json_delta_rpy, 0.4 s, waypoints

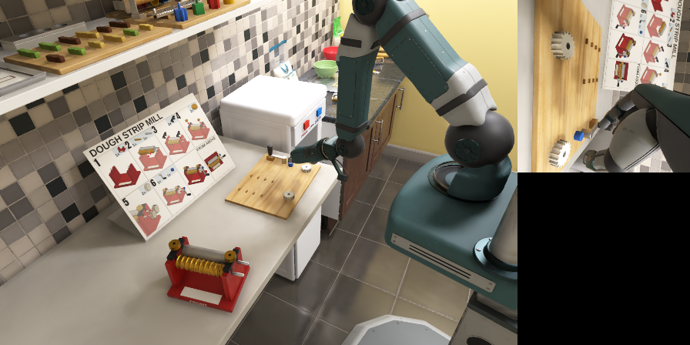R 527 -42 936, 51 -54 -68, 76 65 6, 23, tips 15 21 124, 15 73 125, 7 43 74. Base. Camera -51 699 1585, 59 -55 -59, -72 -69 -8

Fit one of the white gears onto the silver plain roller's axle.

{"arm": {"position": {"x": 7.6, "y": -34.1, "z": -18.0}, "rotation": {"roll": -7.0, "pitch": -1.8, "yaw": 0.3}, "thumb": {"thumb_x": -0.7, "thumb_y": 0.2, "thumb_z": -0.1}, "index": {"index_x": 0.6, "index_y": 0.6, "index_z": -0.1}, "middle": {"middle_x": 0.0, "middle_y": 0.3, "middle_z": -0.7}}, "base": {"forward": -0.1, "left": 0.0, "turn_left": 0.0}}
